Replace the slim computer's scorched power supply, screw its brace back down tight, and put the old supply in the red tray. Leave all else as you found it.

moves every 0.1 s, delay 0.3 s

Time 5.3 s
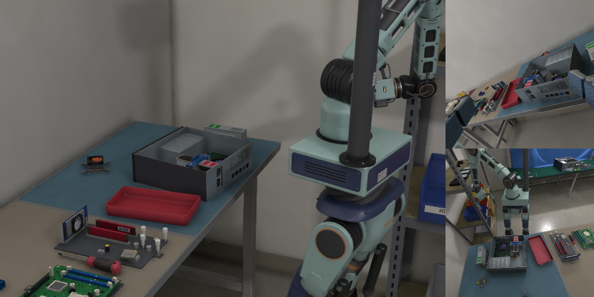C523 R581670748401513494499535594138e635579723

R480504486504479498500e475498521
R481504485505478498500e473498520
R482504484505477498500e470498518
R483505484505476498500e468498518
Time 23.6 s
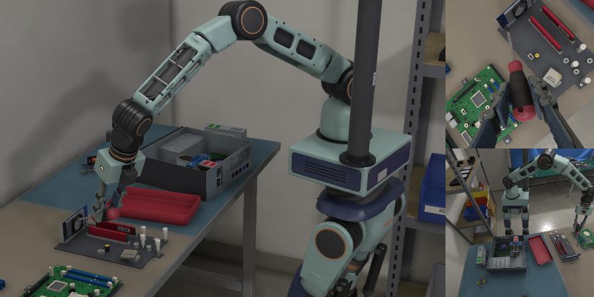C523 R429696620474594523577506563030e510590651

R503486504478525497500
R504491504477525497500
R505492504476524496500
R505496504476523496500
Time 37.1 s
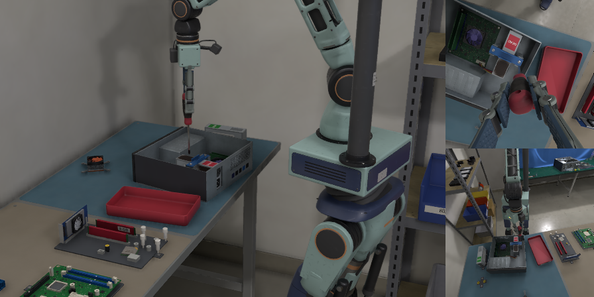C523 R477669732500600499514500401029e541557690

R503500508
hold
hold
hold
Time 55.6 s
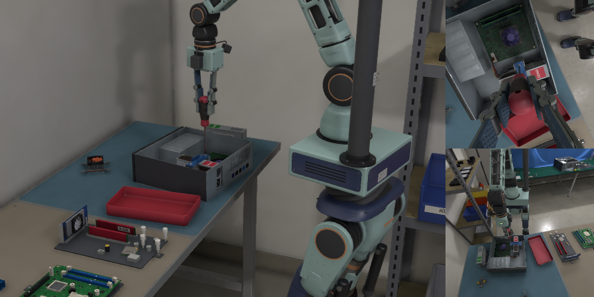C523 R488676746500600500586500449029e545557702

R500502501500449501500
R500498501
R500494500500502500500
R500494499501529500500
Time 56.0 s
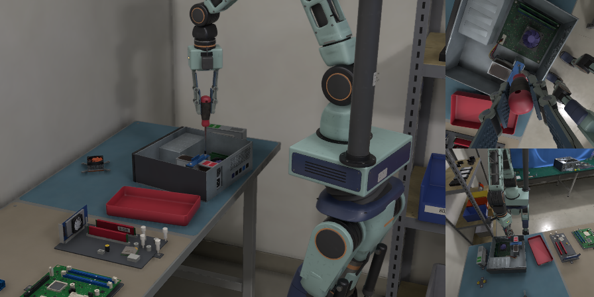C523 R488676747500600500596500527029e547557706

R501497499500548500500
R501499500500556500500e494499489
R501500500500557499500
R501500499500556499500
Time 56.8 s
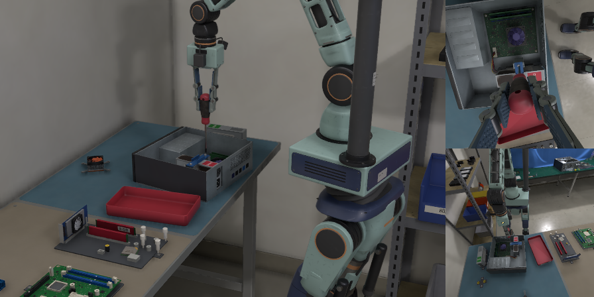C523 R488674746500600500587500451029e546556702

R500500500500558500500
R501500500500558500500
R500499500500558500500e492502489
R500499501500557500500
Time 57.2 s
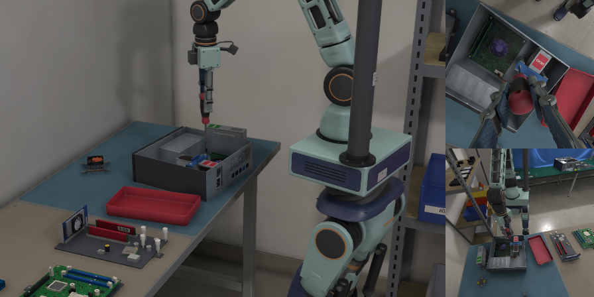C523 R488674746500600500520500402029e544557699

R500499501500557500500
R501500501500558500500
R501500501500557500500
R501500500500558500500
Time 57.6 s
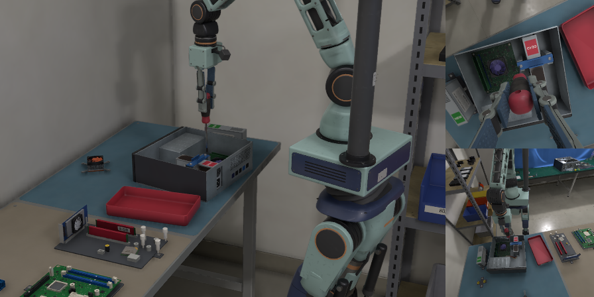C523 R488674747500600500439500420029e541557695

R500500501500558501500
R501500501500558500500e490504487
R501499501500557500500
R501499500500558500500
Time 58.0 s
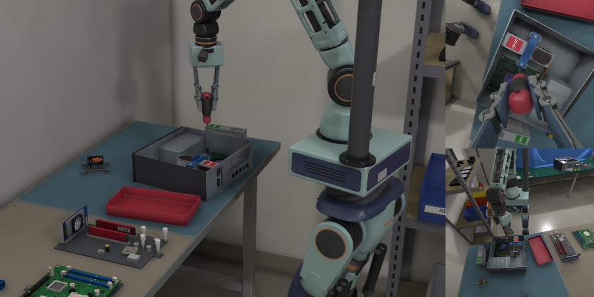C523 R488674747500600500400500494029e539558691

R502500500500553500500
R501500501500534500500
hold
R500500500
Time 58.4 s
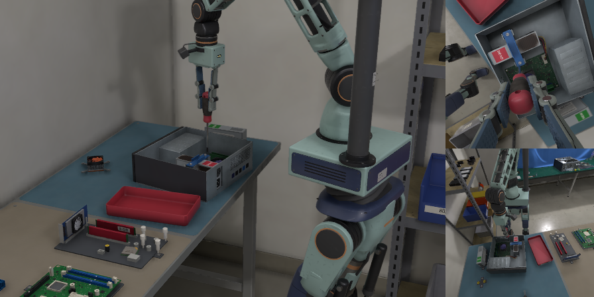C523 R489674747500600500430500572029e535560686

hold
hold
R496501499500499500500
R493503498500497500500
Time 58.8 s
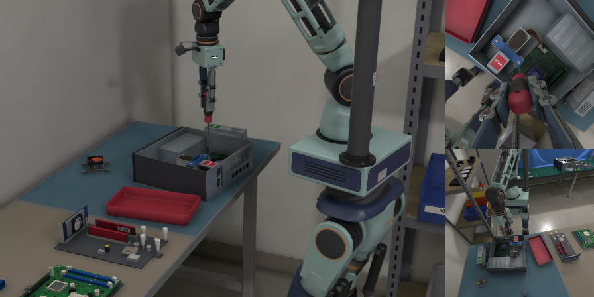C523 R489674747500600500455500589029e533561685

R494505498500497500500
R498505499
R500505500500499500500
R500505500500495500500
R500504500500480500500
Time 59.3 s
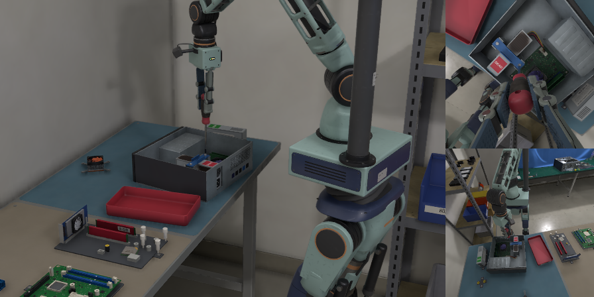C523 R487675747500600500452500588029e532562685

R500503499500463500500
R500503499500452500500
R499503499499447500500
R500503500499447500500e506498511
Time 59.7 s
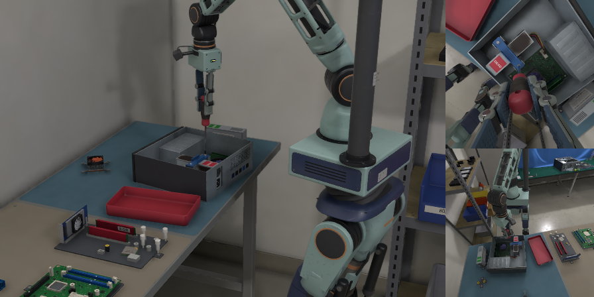C523 R487676747500600500441500581029e532562686

R500503499499446500500
R500503498500446500500
R500503498500446500500
R501503499499445500500
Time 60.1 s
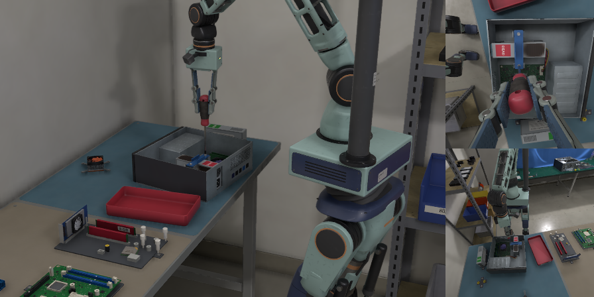C523 R487676747500600500402500520029e535560690

R501503499499445500500
R501503499500445500500
R501503499500447500500
R501503500500446499500
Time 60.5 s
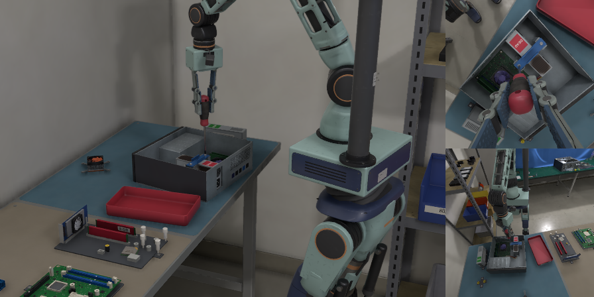C523 R487676746500600500417500445029e539558694

R501503500500446499500
R501503500500446500500
R501503500500447500500e503500507
R501503500500446500500
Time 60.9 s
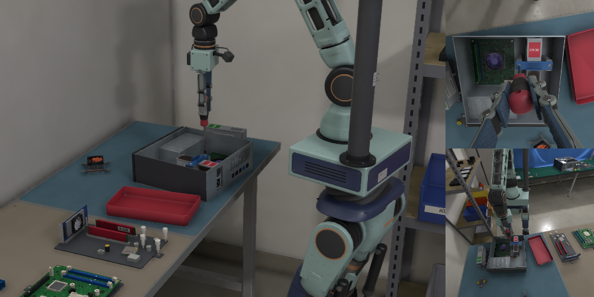C523 R487676746500600500482500402029e542557698

R500503500500445500500
R501503500500447500500
R500503501500447500500
R500503501500447500500
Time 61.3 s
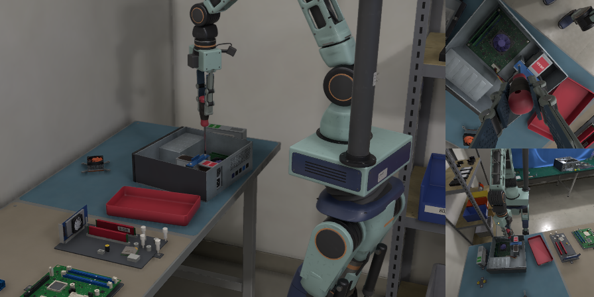C523 R487676746500600500558500419029e545557702

R500502501500450500500
R500498500500474500500
R500494499500503500500
R500494499500530500500
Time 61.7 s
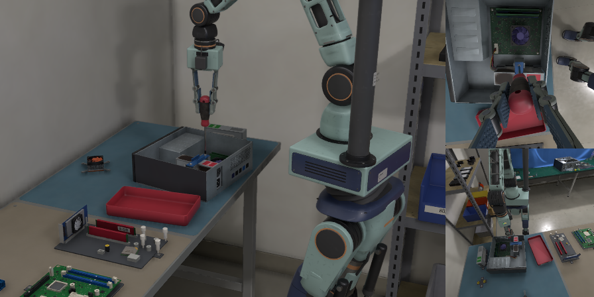C523 R488676746500600500599500484029e547557705

R501497500500548500500
R501499499500555500500
R500499499500556500500e494500489
R500499499500556500500
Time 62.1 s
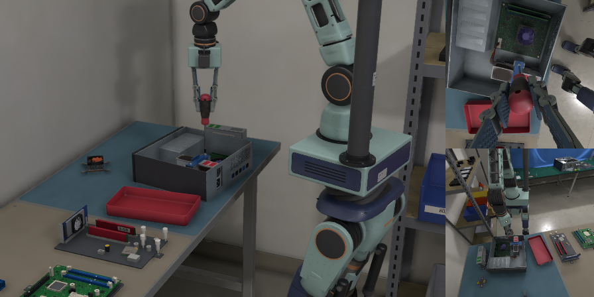C523 R488675746500600500599500486029e548557705

R500500499500557500500
R501500500500557500500
R500500500499557500500
R500500499499557500500
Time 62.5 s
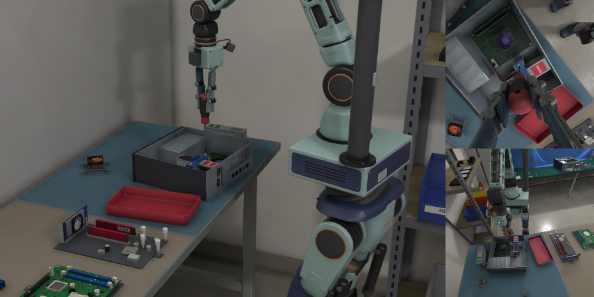C523 R488674746500600500557500418029e546556701

R500500500500558500500
R501499500500558500500
R500499500500557500500
R500500501500558500500e491502489
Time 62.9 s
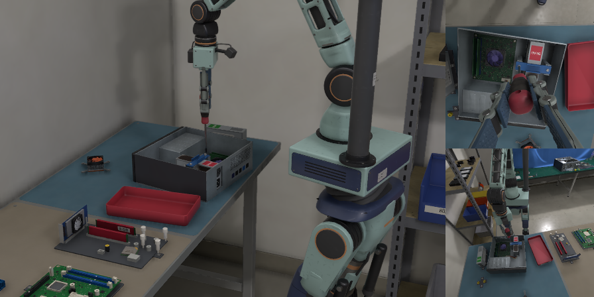C523 R488674746500600500475500403029e544557698

R500500501500558500500
R501499500500557500500
R501499500500558500500
R501500501500556500500
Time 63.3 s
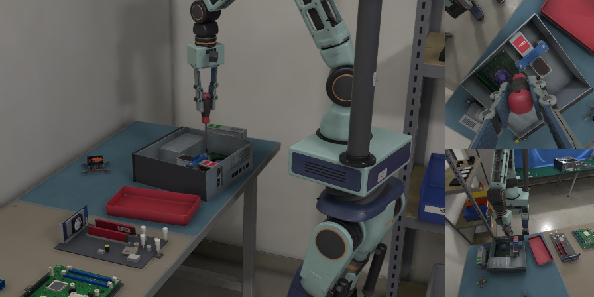C523 R488674746500600500410500456029e541557694

R501500501500557500500
R501500500500557500500
R502499500500556500500e489505486
R502499500500556500500
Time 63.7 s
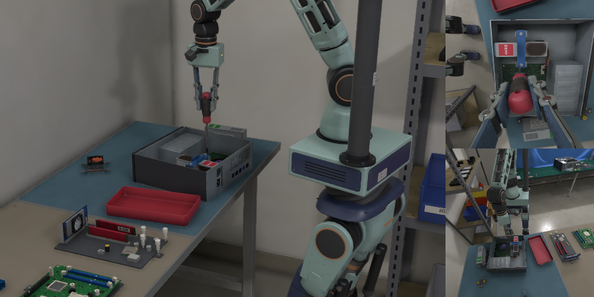C523 R488674746500600500408500539029e538558690

R501500500500553500500
R501500500500533500500
R501500500500512500500
hold
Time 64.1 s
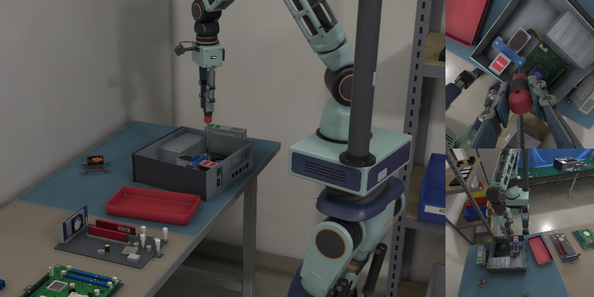C523 R489674746500600500469500595029e534560684

R500500501500500500500
R499500501
R496501501500498500500
R493503502500497500500
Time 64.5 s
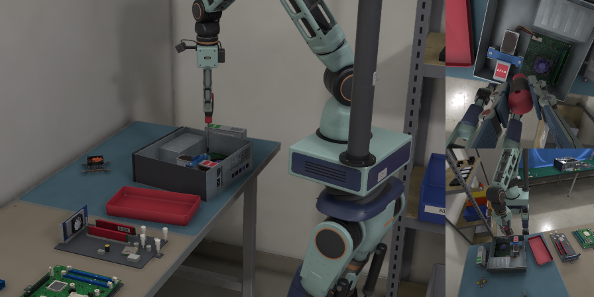C523 R489674746500600500499500600029e532561682

R494505502500498500500
R497505501500498500500
R500505500
R500505500500496501500
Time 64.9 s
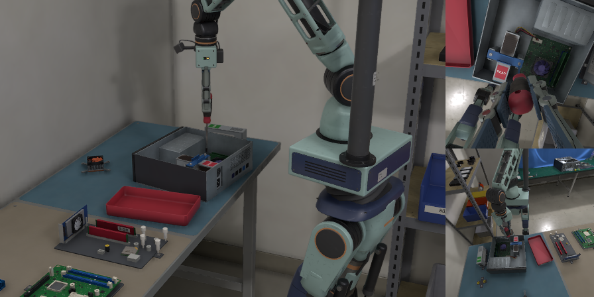C523 R488674747500600500496500600029e531562683

R500503500500479500500
R499503500501461500500
R499503500501450500500
R500503500500446501500
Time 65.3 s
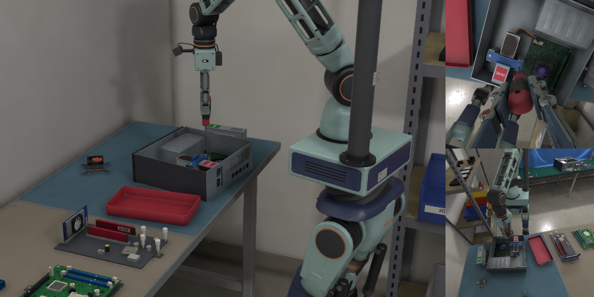C523 R487676747500600500493500600029e530563684

R500503500500445500500
R499503500500445500500
R499503500500445500500
R500503500500444500500
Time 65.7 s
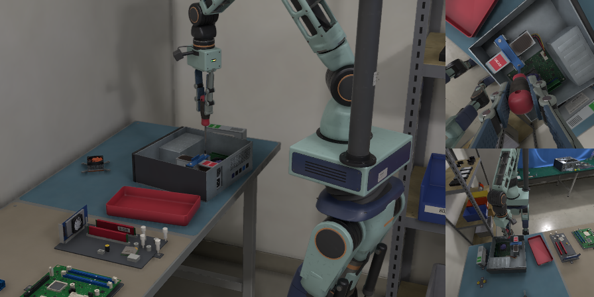C523 R487676747500600500432500574029e534561688

R500503500500444500500
R500503500500445500500e506499507
R501503500500444500500
R501503499500444500500
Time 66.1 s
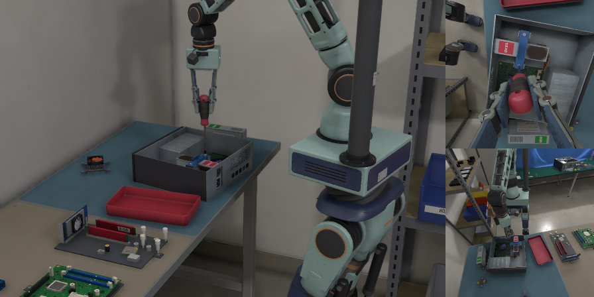C523 R487676747500600500400500501029e537559693

R501503500500445500500
R501503500500444500500
R501503500500445500500
R501503500501445500500
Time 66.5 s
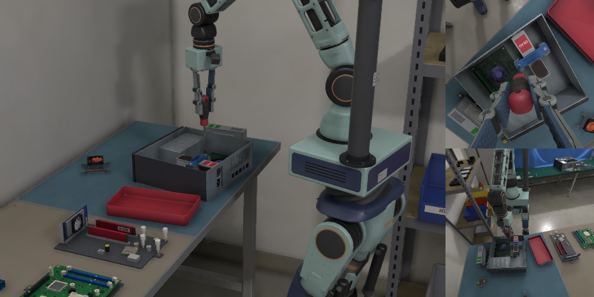C523 R487676746500600500431500428029e541558697

R501503500501444500500
R501503501500444500500
R501503501500444500500
R500503501501445500500
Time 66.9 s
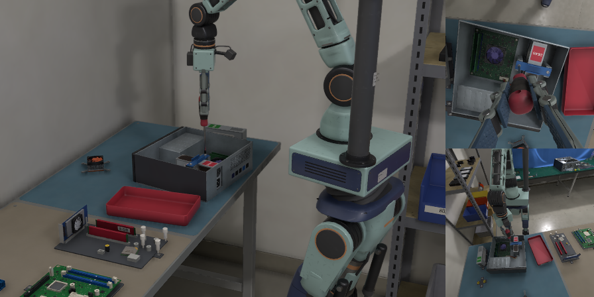C523 R487676746500600500505500400029e544557701

R500503501501444500500
R500503501500445500500e503500506
R500503501500445501500
R500502501501444501500
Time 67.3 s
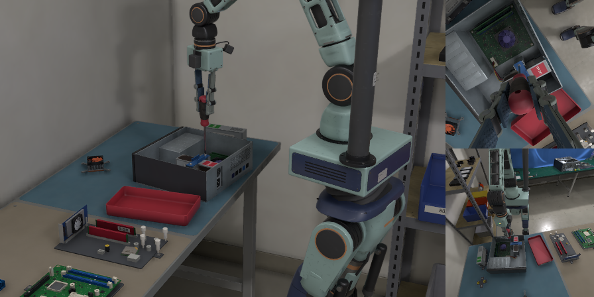C523 R487676746500600500576500435029e546557704

R500502501501444501500
R500502501500449500500
R499498501500473500500
R500494500500502501500
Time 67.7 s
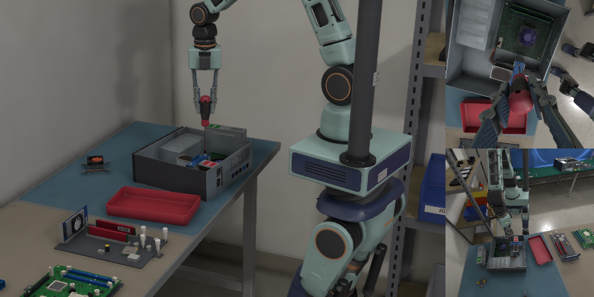C523 R487676747500600500599500511029e548557707

R500493499500529501500
R501496499500548500500
R501499500500556499500
R501500500500557499500
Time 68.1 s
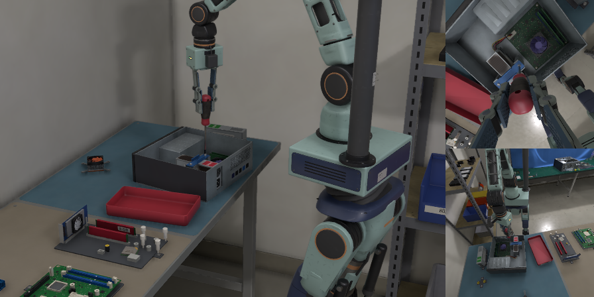C523 R487675747500600499588500548029e550557709

R501500499500556500500
R501500499500557500500
R500500500500557500500
R500500500500557500500
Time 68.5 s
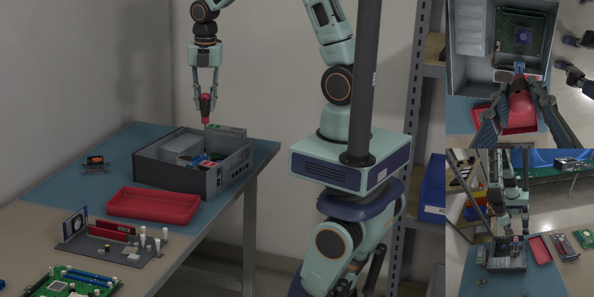C523 R488674747500600500597500474029e549557706

R500499500499557500500e493501490
R500499500499558500500
R500499500500558500500
R501500500500558500500
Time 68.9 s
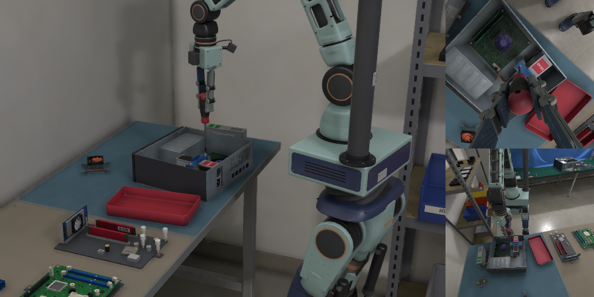C523 R488674747500600500544500410029e547556702

R501500500500557500500
R500500501500557500500
R500500501500557500500
R500499501499558500500
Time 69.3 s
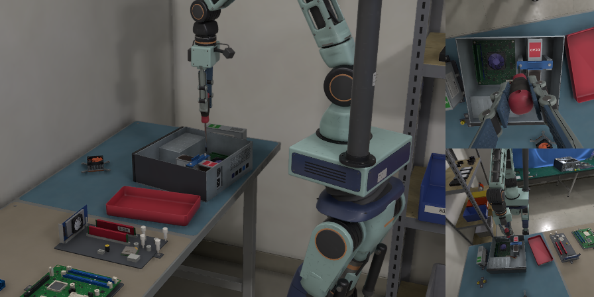C523 R488674747500600500460500408029e544557698

R501499501500558500500
R501500501500557500500
R501500500500558500500
R501499501500558500500e490503488
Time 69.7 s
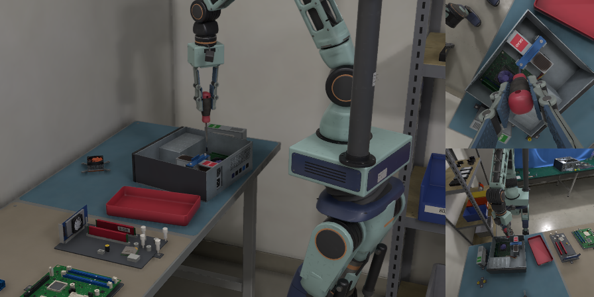C523 R488674747500600500405500470029e542557695

R501499501500557500500
R501500500500552500500
R501500500500533500500
R500500500500512500500
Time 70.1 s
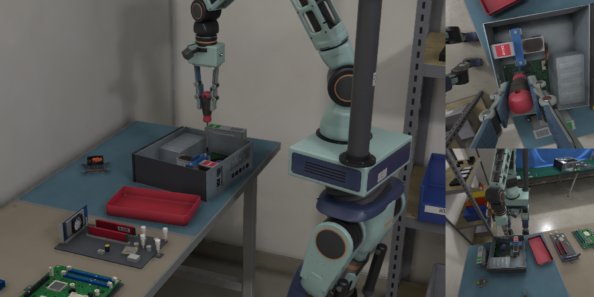C523 R489673747500600500415500553029e538558691

hold
hold
R496501499500498500500
R493503498500497500500
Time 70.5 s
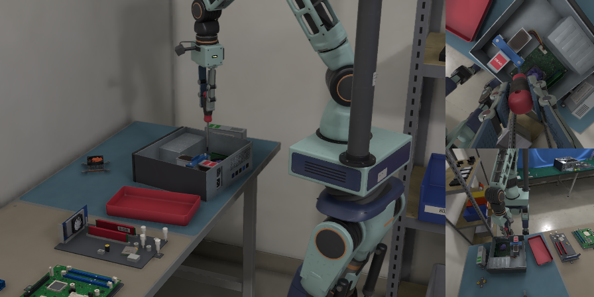C523 R489673747500600500452500588029e536559688

R495504499500497500500
R498504500
R500505500500499501500
R500506500500495500500
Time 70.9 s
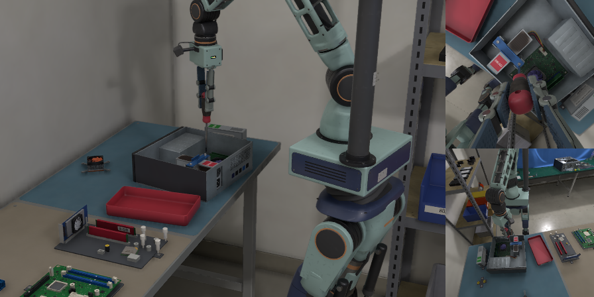C523 R487674747500600500450500586029e535560688

R500504500501479500500
R500502499501462500500
R500502500500452500500
R499502500500448500500
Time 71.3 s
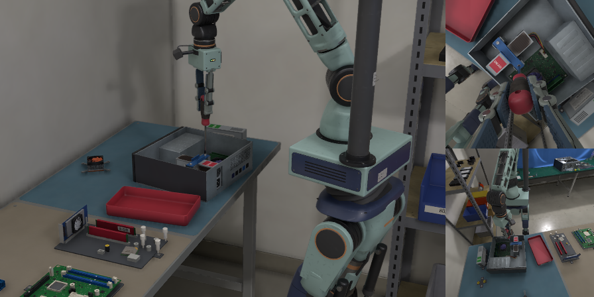C523 R487676747500600500446500584029e534560689

R499502500500445500500
R500502499500446500500
R500502500500444500500
R500502500500445500500
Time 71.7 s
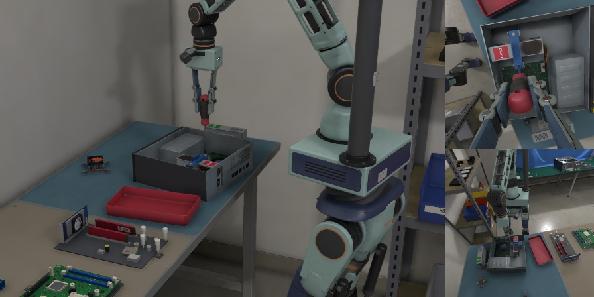C523 R487676747500600500406500534029e537559693

R500502500500445500500
R501502499500445500500
R501502499500444500500
R501502500500446500500
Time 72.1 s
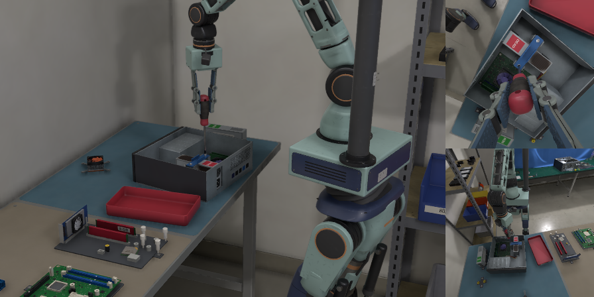C523 R487676747500600500410500456029e541558697

R501502500500446500500e503500506
R501502500500446500500
R500502500501446500500
R500502500501446500500
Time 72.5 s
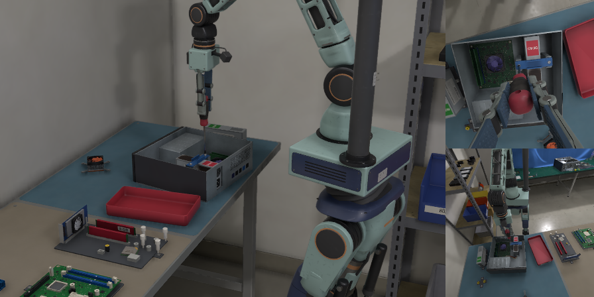C523 R487676746500600500470500405029e544557701

R501502501500446500500
R501502501500444500500
R501502501500445501500
R500502500501446501500
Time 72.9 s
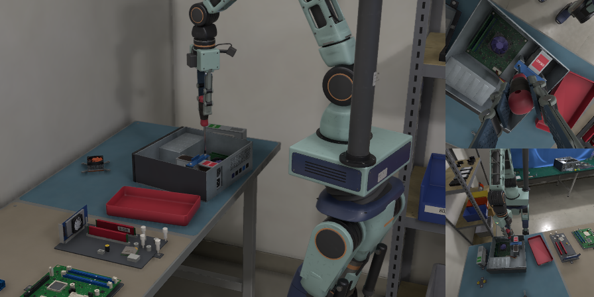C523 R487676746500600500547500412029e546557703

R500502501501445500500
R500502501501446500500
R500502501500445500500
R500501501500450501500
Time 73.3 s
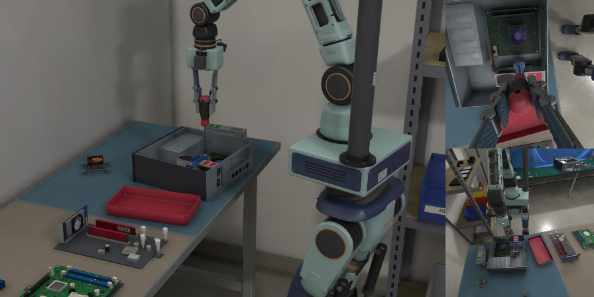C523 R488676747500600500597500475029e548557707

R500497501500473501500
R500493500500502500500
R500493499500530500500
R500497499500548500500
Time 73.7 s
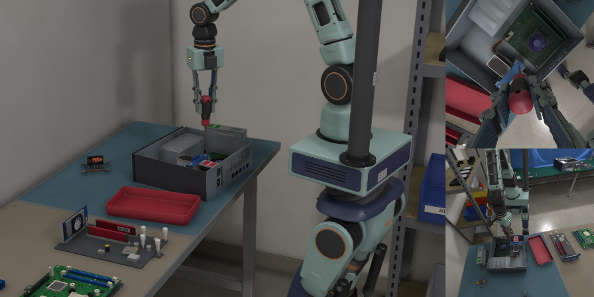C523 R487676747500600500587500550029e551557711

R501499500500555500500
R501500500500557500500e493499489
R501500499500558500500
R500500499500557499500
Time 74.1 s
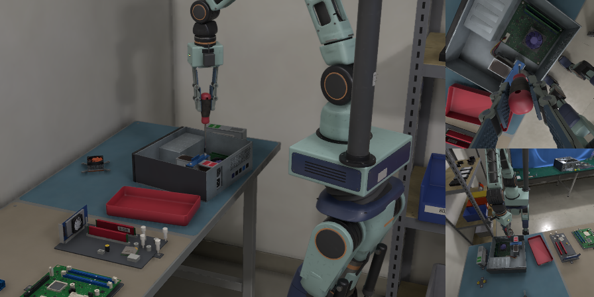C523 R488674747500600500598500518029e551557709

R500500500500558499500
R500500500500557500500
R500499500500557500500
R501499500500558500500
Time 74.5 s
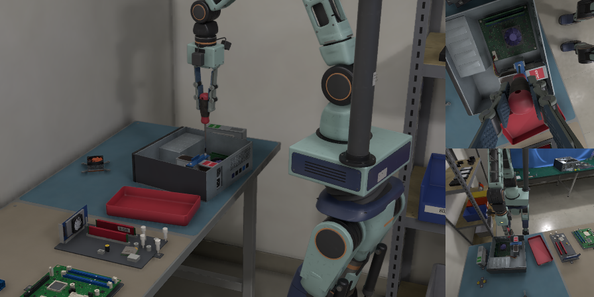C523 R488674746500600500578500438029e548556704

R500500500499558500500
R500500500500558501500
R500499501500558500500
R501499501500558500500
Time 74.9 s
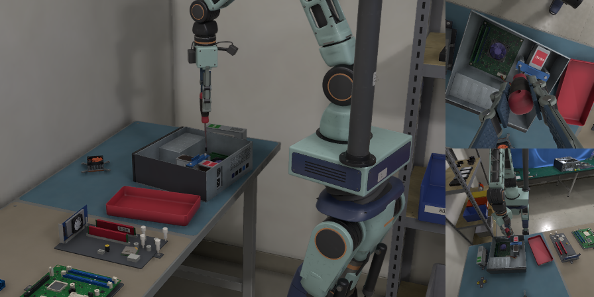C523 R488674747500600500505500400029e546556701

R501500501500557500500
R500500500500558500500
R501499501500557500500
R501499501500558500500e493502489
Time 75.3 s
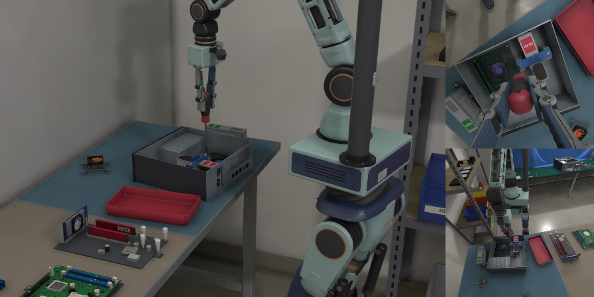C523 R488674747500600500427500431029e544557698

R501499501500557501500
R500500501500556500500
R501500501500558500500
R501500501500554500500
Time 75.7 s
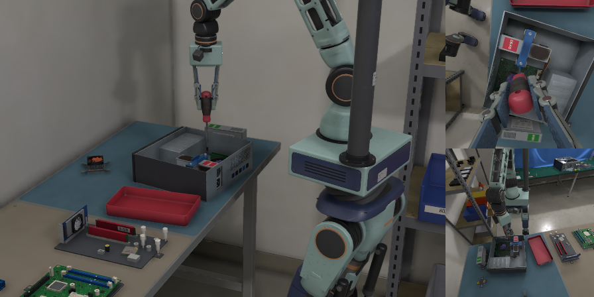C523 R488673747500600500401500511029e541557695

R501499500500533500500
hold
hold
R500500500500500500500
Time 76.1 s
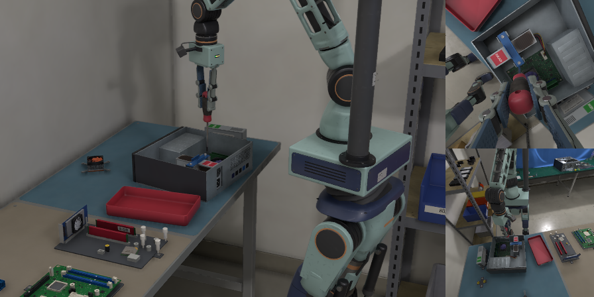C523 R489673748500600500441500581029e538558691

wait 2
R497502499500498500500
R495504497500497500500
R496504498500497500500
R498504499
